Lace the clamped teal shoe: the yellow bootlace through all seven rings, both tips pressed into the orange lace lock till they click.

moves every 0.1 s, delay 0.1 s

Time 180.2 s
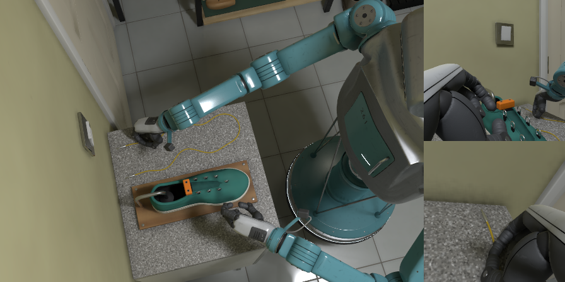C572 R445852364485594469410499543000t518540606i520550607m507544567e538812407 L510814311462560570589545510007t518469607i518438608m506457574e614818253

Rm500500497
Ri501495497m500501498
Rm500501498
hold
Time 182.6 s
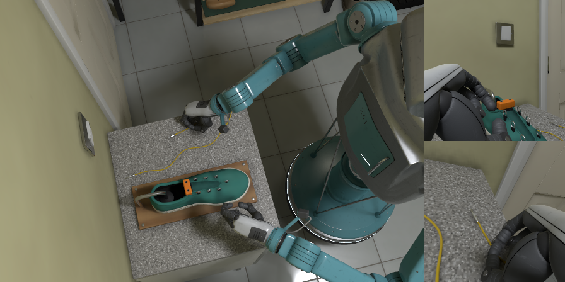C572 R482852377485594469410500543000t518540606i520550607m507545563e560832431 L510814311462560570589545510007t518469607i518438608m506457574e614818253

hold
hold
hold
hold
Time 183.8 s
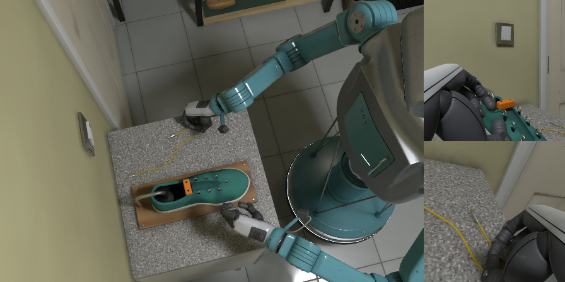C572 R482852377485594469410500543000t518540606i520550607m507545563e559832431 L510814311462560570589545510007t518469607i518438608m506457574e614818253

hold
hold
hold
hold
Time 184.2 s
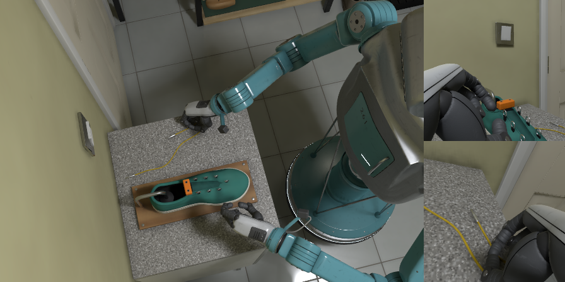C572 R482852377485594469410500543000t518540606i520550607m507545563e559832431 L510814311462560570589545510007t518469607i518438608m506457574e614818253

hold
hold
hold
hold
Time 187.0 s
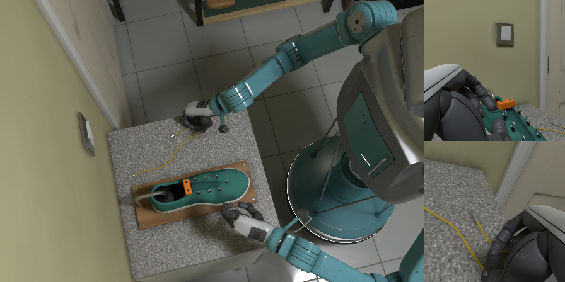C572 R482851377485594469410500543000t518540606i520550607m507545563e559832431 L510814311462560570589545510007t518469607i518438608m506457574e614818253

hold
hold
hold
hold
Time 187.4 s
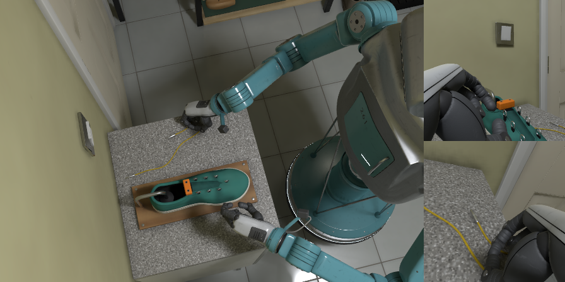C572 R482851377485594469410500543000t518540606i520550607m507545563e559832431 L510814311462560570589545510007t518469607i518438608m506457574e614818253

hold
hold
hold
hold
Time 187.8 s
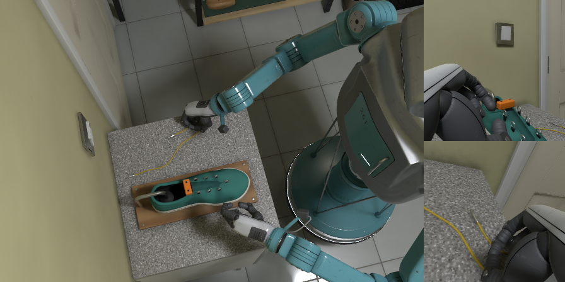C572 R482851377485594469410500543000t518540606i520550607m507545563e559832431 L510814311462560570589545510007t518469607i518438608m506457574e614818253

hold
hold
hold
hold
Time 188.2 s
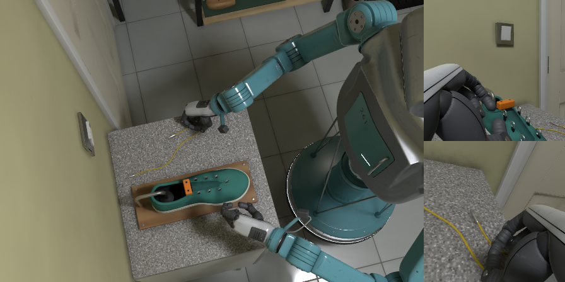C572 R482851377485594469410500543000t518540606i520550607m507545563e559832431 L510814311462560570589545510007t518469607i518438608m506457574e614818253

hold
hold
hold
hold
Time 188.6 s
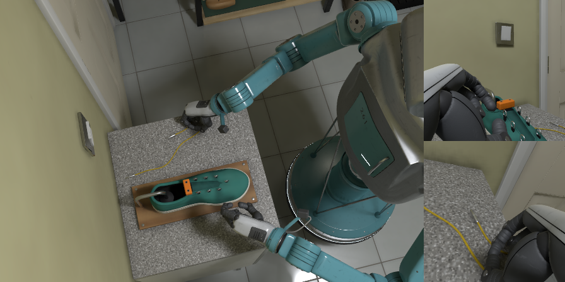C572 R482851377485594469410500543000t518540606i520550607m507545563e559832431 L510814311462560570589545510007t518469607i518438608m506457574e614818253

hold
R500494500t501504498i500496498m500500501e496497503
R500487500t500499499i499502499m500499505
R498481499501502500500t500493501i499509500m500501507
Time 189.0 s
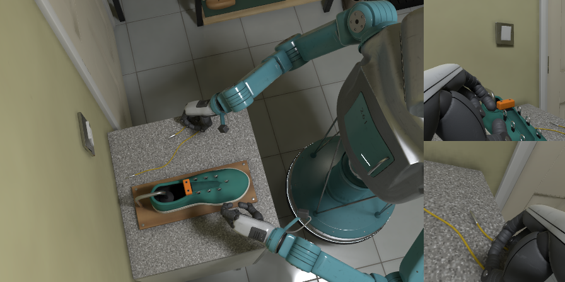C572 R482849377485594469410500543000t518540606i520551608m507544565e558831432 L510814311462560570589545510007t518469607i518438608m506457574e614818253

R497479498503505499500t500492500i499512500m500499509
R494483495505510498500i498509501m499499507
R492488493507513496500
R491490492508515496500
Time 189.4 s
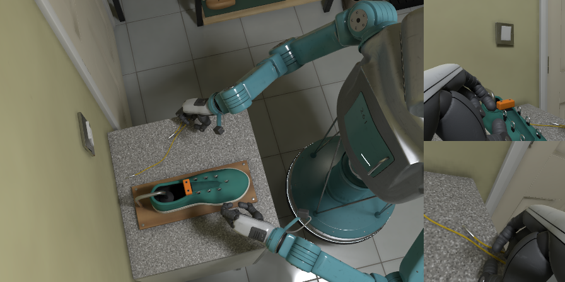C572 R480842376485596477416499554006t518532606i518562608m506543574e552828423 L510814311462560570589545510007t518469607i518438608m506457574e614818253

R491491492509515496500
R491492492509515496500
R490492492509515497500
R491493492508515497500
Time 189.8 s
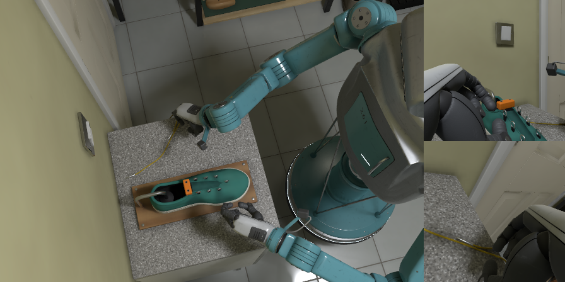C572 R476839373487599493429496571006t518532606i518562608m506543574e544820409 L510814311462560570589545510007t518469607i518438608m506457574e614818253

R492495493507514497500
R493497495506511498500
R495498496504507498500
R498499498502503499500
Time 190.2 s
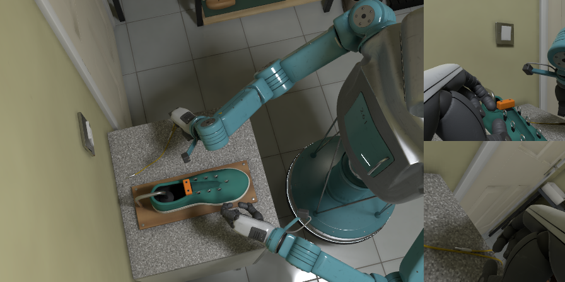C572 R473837371491599503442492581006t518532606i518562608m506543574e540813399 L510814311462560570589545510007t518469607i518438608m506457574e614818253

hold
hold
hold
hold
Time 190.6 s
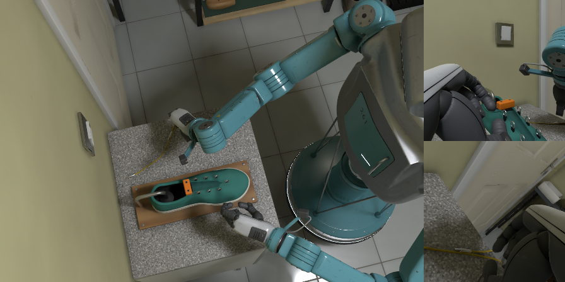C572 R473837371491599504442491581006t518532606i518562608m506543574e540813399 L510814311462560570589545510007t518469607i518438608m506457574e614818253

hold
hold
hold
hold
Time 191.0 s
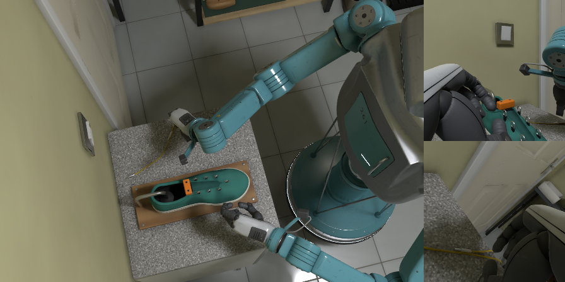C572 R473837371491599504442491581006t518532606i518562608m506543574e540813399 L510814311462560570589545510007t518469607i518438608m506457574e614818253

hold
hold
hold
hold
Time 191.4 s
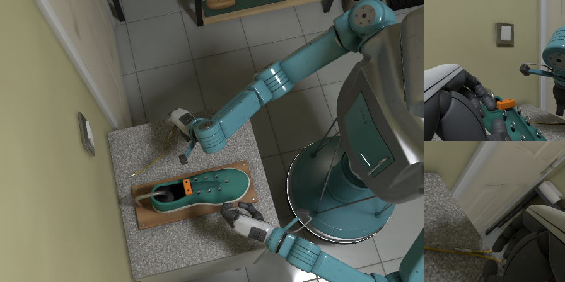C572 R473837371491599504442491581006t518532606i518562608m506543574e540813399 L510814311462560570589545510007t518469607i518438608m506457574e614818253

hold
hold
hold
hold
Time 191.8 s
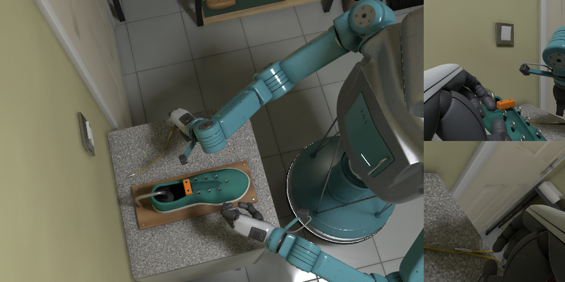C572 R473837371491599504442491581006t518532606i518562608m506543574e540813399 L510814311462560570589545510007t518469607i518438608m506457574e614818253

hold
hold
R496500496498497501500t500503500i500497500
R493501491496493501500t500505500i501495500
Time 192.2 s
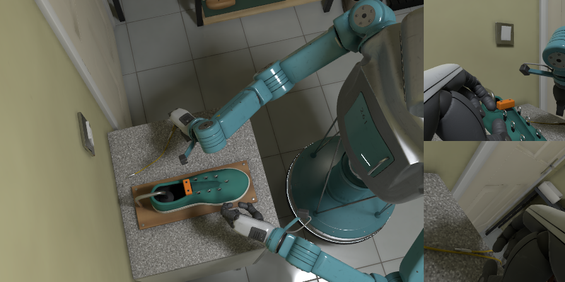C572 R472837370490599503441492580005t518532606i518562608m506543574e540813399 L510814311462560570589545510007t518469607i518438608m506457574e614818253

R489503486494488502500i501495500
R485505482493485503500i501494500
R484506481491483504500i500495500
R484507480491483504500t500501500i500495499
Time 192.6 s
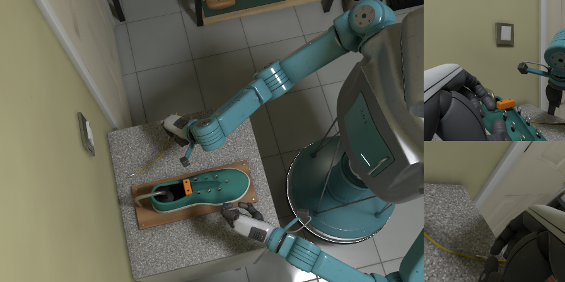C572 R467839363487599491426497567000t518537606i519555608m506543574e541814400 L510814311462560570589545510007t518469607i518438608m506457574e614818253

R483507480491483504500t500502500i500496499
R483508481491483504500t500503500e498500508
R483509481491483504500t500504500e497500509
R484510482491484503500t500504500
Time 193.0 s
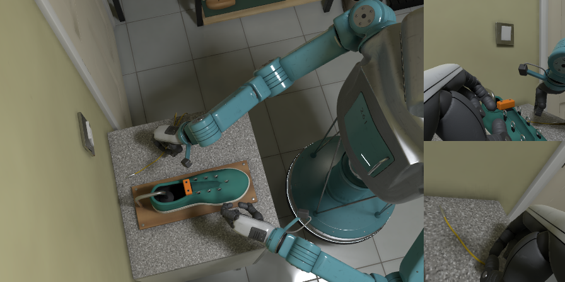C572 R460842354486596475412500547000t518539607i519552608m506543574e540814403 L510814311462560570589545510007t518469607i518438608m506457574e614818253

R489513487494489502500t500500499
R495517494497495502500t500501499i500497499m500501498
R499516499499498501500m501500497
R500512500t501503498i501496498
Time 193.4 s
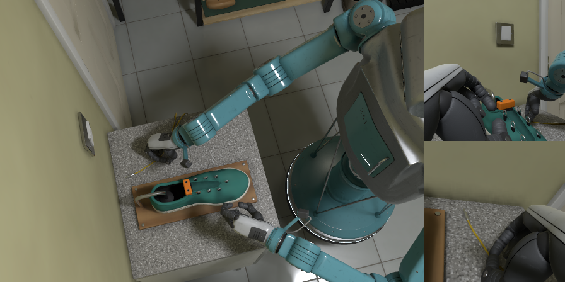C572 R457848350487594468407500538000t517540606i519552608m506543572e541815404 L510814311462560570589545510007t518469607i518438608m506457574e614818253

Rt501502499i501498499m500500497
R500503500
Rt500502499i500498499m500501498
hold
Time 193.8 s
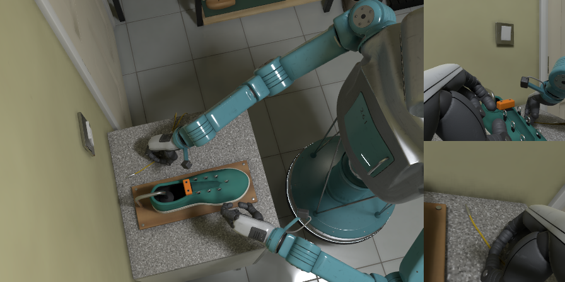C572 R457850350487594468407500538000t518540606i520551608m506544569e541815404 L510814311462560570589545510007t518469607i518438608m506457574e614818253

Rm500500499
R500501501
R499502501
R499503501t500501499
R499503500
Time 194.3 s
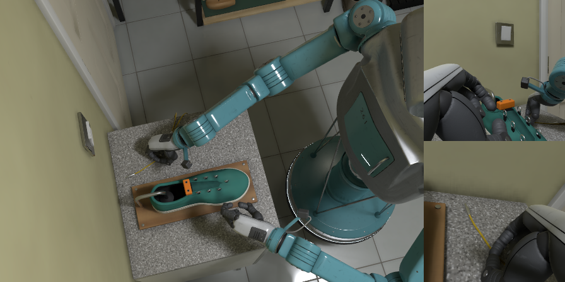C572 R456850350487594468407500538000t518540606i519551608m506544568e541815404 L510814311462560570589545510007t518469607i518438608m506457574e614818253

R500504500i500499499
R500504500
R500504500
R500504500t501504498i501496498
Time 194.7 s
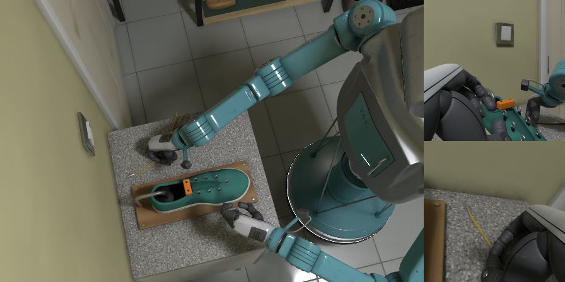C572 R456852350487594468407500538000t517539606i519551607m506544568e541816404 L510814311462560570589545510007t518469607i518438608m506457574e614818253

Rt501505498i501495498m500501498
R500500500m500500497
Rm500500497
Rm500500497
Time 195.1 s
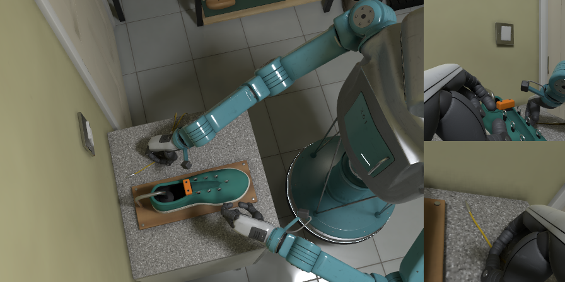C572 R456852350487594468407500538000t518540606i520550607m506544566e541816404 L510814311462560570589545510007t518469607i518438608m506457574e614818253

Rm500501498
Rt501505498m500501498
hold
hold
R502501500
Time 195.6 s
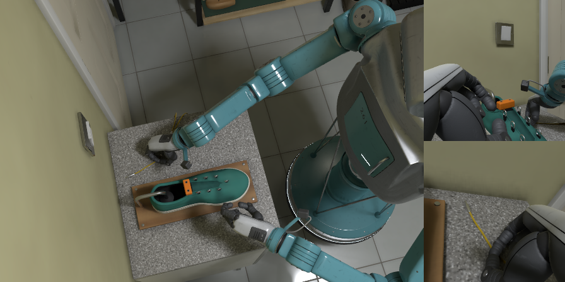C572 R456852350487594468407500538000t518540606i520550607m506545563e541816404 L510814311462560570589545510007t518469607i518438608m506457574e614818253

R505502501
R511502502
R518502504
R528502506e512517519
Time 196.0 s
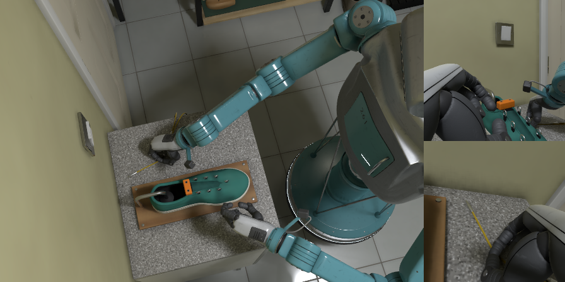C572 R460852351487594468407500538000t518540606i520550607m506545563e544819406 L510814311462560570589545510007t518469607i518438608m506457574e614818253

R535502508e515519523
R539502510
R539502513
R536502517
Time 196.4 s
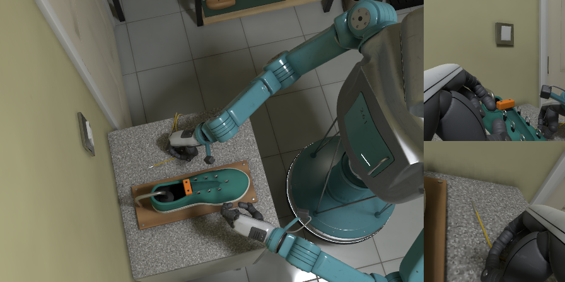C572 R476852355487594468407500538000t518540606i520550607m506545563e551827415 L510814311462560571589545510007t518469607i518438608m506457574e614818253

R531502522
R525502527
R520502531
R514502533t500505497e512503533
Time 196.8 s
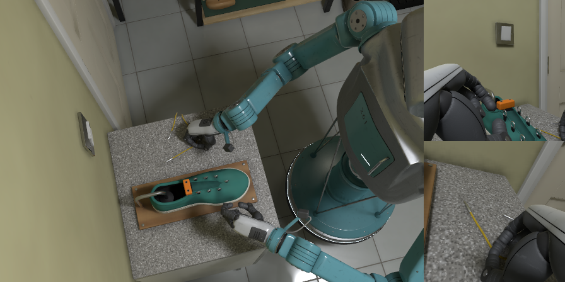C572 R486852365487594468407500538000t518540606i520550607m506545563e558832426 L510814311462560571589545510007t518469607i518438608m506457574e614818253

R508502533
R504502529
R501502523
R500502514
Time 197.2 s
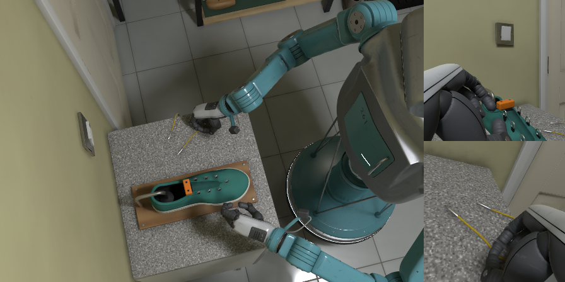C572 R489852377487594468407500538000t518540606i520550607m506545563e562832437 L510814311462560570589545510007t518469607i518438608m506457574e614818253

hold
hold
hold
hold
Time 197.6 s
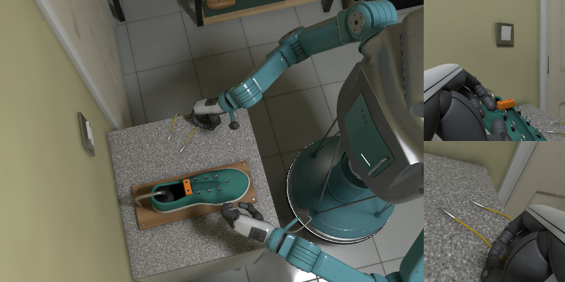C572 R489852378487594468407500538000t518540606i520550607m506545563e562832438 L510814311462560570589545510007t518469607i518438608m506457574e614818253

hold
hold
hold
hold
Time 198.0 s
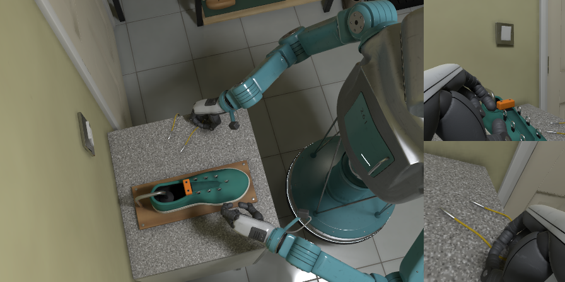C572 R489852378487594468407500538000t518540606i520550607m506545563e562832438 L510814311462560570589545510007t518469607i518438608m506457574e614818253

hold
hold
hold
hold
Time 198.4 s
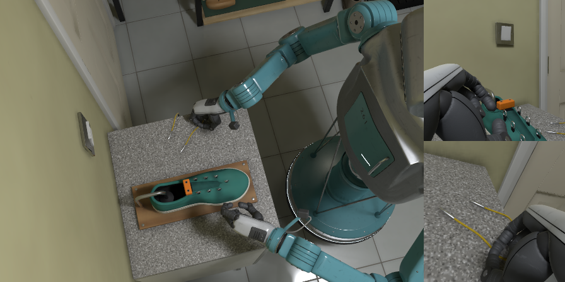C572 R489852378487594468407500538000t518540606i520550607m506545563e562832438 L510814311462560570589545510007t518469607i518438608m506457574e614818253

hold
hold
hold
hold
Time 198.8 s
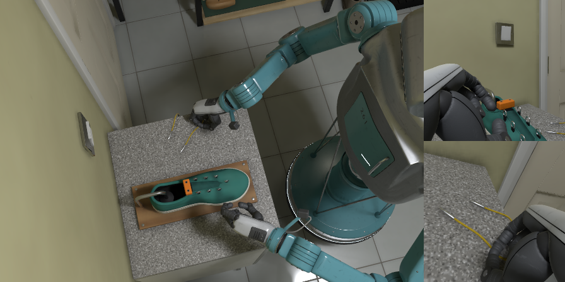C572 R489852378487594468407500538000t518540606i520550607m506545563e562832438 L510814311462560570589545510007t518469607i518438608m506457574e614818253

hold
hold
hold
hold
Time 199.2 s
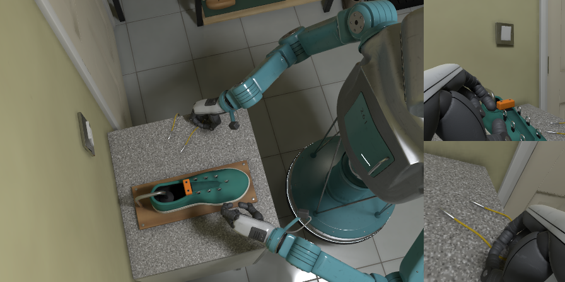C572 R489852378487594468407500538000t518540606i520550607m506545563e562832438 L510814311462560570589545510007t518469607i518438608m506457574e614818253

hold
hold
hold
hold
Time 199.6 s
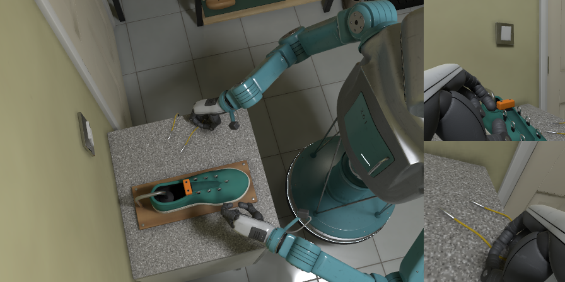C572 R489852378487594468407500538000t518540606i520550607m506545563e562832438 L510814311462560570589545510007t518469607i518438608m506457574e614818253

hold
hold
hold
hold
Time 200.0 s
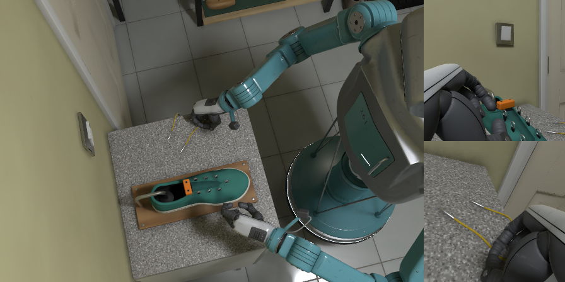C572 R489852378487594468407500538000t518540606i520550607m506545563e562832438 L510814311462560570589545510007t518469607i518438608m506457574e614818253

hold
hold
hold
hold
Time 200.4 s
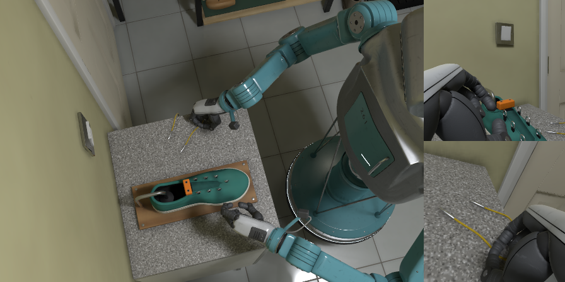C572 R489852378487594468407500538000t518540606i520550607m506545563e562832438 L510814311462560570589545510007t518469607i518438608m506457574e614818253

hold
hold
hold
R500497501t500504498i500497498m500500501
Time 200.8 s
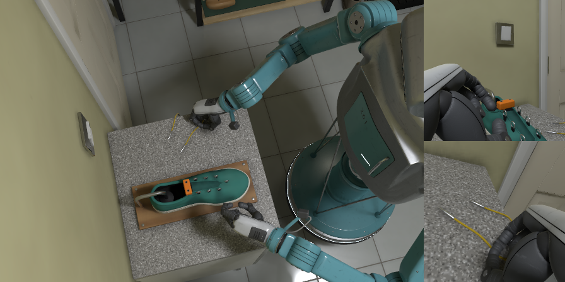C572 R489852378487594468407500538000t518540606i520550607m506545563e562832438 L510814311462560570589545510007t518469607i518438608m506457574e614818253

R500490500t500500499i500502499m500499504
R497481497502500500500t500494500i499509500m500499508
R494475492504500499500t500491502i498511500m500499506
R490476484509501499500t500493501i499509501
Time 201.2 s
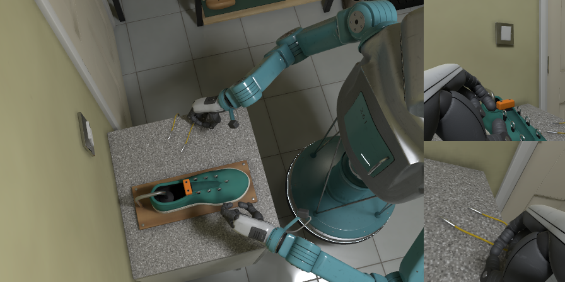C572 R488845377488595471407500538001t518535606i518558607m507544569e558830435 L510814311462560570589545510007t518469607i518438608m506457574e614818253

R486480478514502498500m500500502
R484484476516502498500m500500502
R485488477515501498500m500500504
R489492483511501499500
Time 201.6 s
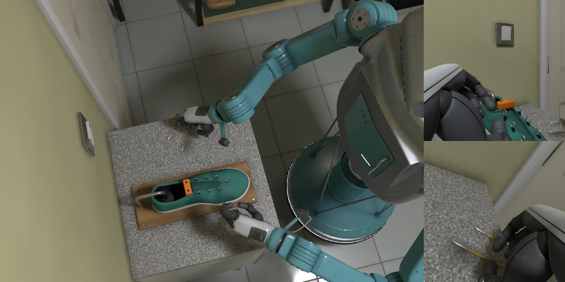C572 R482838368490599492408494539006t518532607i518563608m507543572e546823419 L510814311462560570589545510007t518469607i518438608m506457574e614818253

R493495489507501500500
R496498495504500500500
hold
hold
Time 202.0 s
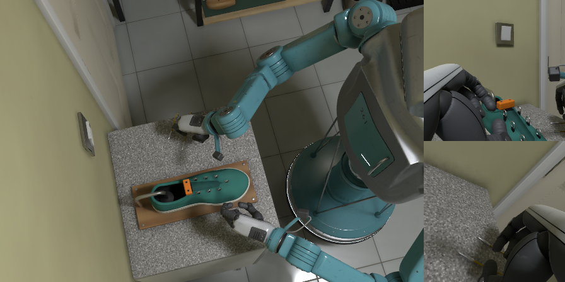C572 R480837366491600499408492539006t518532607i518563608m507543574e543819414 L510814311462560570589545510007t518469607i518438608m506457574e614818253

hold
hold
hold
hold
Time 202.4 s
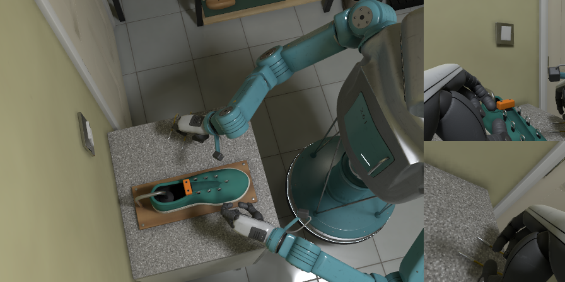C572 R480837366490600499408492539006t518532607i518563608m507543574e543820414 L510814311462560570589545510007t518469607i518438608m506457574e614818253

hold
hold
hold
hold
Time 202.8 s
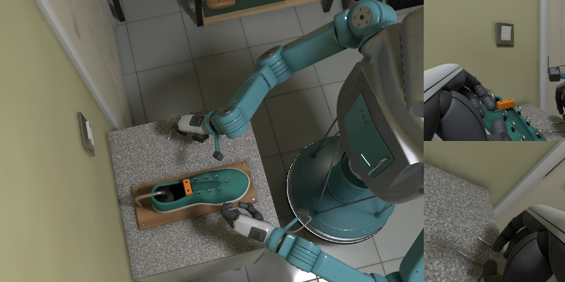C572 R480837366490600499408492539006t518532607i518563608m507544574e543820414 L510814311462560570589545510007t518469607i518438608m506457574e614818253

hold
R496504500500497500500
R492510500500493500500
R488517501500489500500
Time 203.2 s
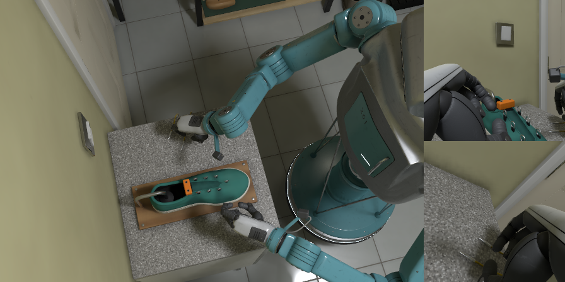C572 R478839366491600498407492535006t518532607i518563608m507544574e543820415 L510814311462560570589545510007t518469607i518438608m506457574e614818253

R486522501499487500500
R490523501499491500500e502503513
R496520500
R499515500500499501500
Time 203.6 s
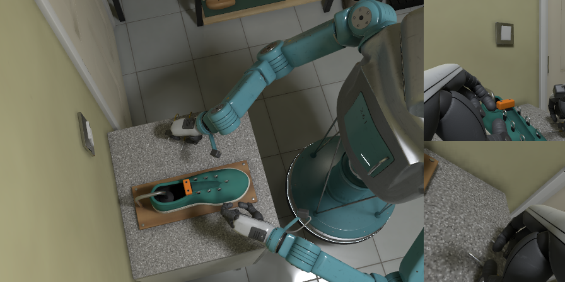C572 R474848366491600497403492523006t518532607i518563608m507544574e544821420 L510814311462560570589545510007t518469607i518438608m506457574e614818253

R500510500
R500505500
R500502500
hold
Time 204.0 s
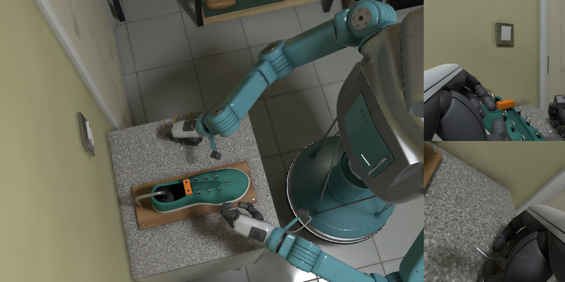C572 R474851366490599497403491522006t518532607i518563608m507544574e545822420 L510814311462560570589545510007t518469607i518438608m506457574e614818253

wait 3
R500501499
R500503499
R500504500
R500503500
